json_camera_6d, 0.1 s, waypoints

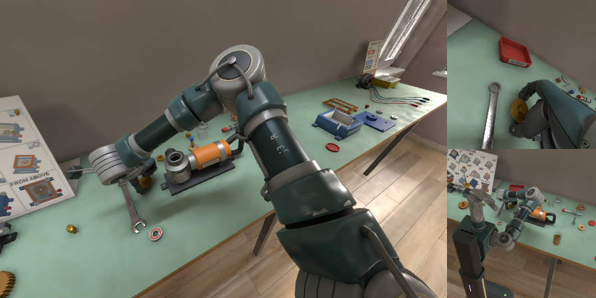R -276 113 562, 0 75 67, -19 -65 73, 62, tips 15 8 125, 24 85 125, 6 85 125, -10 41 62, -21 39 57. Base. Head -30 42. Camera 1337, 0 -74 -67
{"arm": {"position": [-0.276, 0.113, 0.562], "rotation": [-0.982, 0.128, -0.138, -0.188, -0.654, 0.733], "gripper": 0.062, "thumb": [0.015, 0.008, 0.125], "index": [0.024, 0.085, 0.125], "middle": [0.006, 0.085, 0.125], "ring": [-0.010, 0.041, 0.062], "little": [-0.021, 0.039, 0.057]}, "base": [0.000, 0.000, 0.000], "head": [-0.522, 0.733]}

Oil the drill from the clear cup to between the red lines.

{"arm": {"position": [-0.276, 0.112, 0.562], "rotation": [-0.982, 0.128, -0.138, -0.188, -0.654, 0.733], "gripper": 0.062, "thumb": [0.015, 0.008, 0.125], "index": [0.024, 0.085, 0.125], "middle": [0.006, 0.085, 0.125], "ring": [-0.010, 0.041, 0.066], "little": [-0.021, 0.039, 0.059]}, "base": [0.000, 0.000, 0.000], "head": [-0.507, 0.725]}
